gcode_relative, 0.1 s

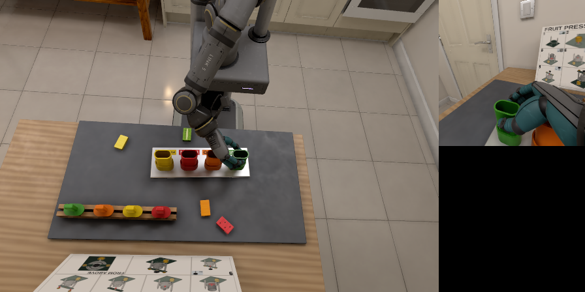R 494 60 90, -4 73 -68, 100 7 1, 24, tips 14 21 105, 20 58 105, 5 57 106. Base. Camera 805 -59 782, -44 8 -90, -2 100 10

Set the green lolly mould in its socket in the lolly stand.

G91 G1 X0.0 Y0.0 Z2.0 A0.0 B0.0 C0.0 S26.3
M100 (thumb) 0.0 -1.6 0.0
M100 (index) -0.1 1.2 0.1
M100 (middle) 0.0 1.1 -0.1
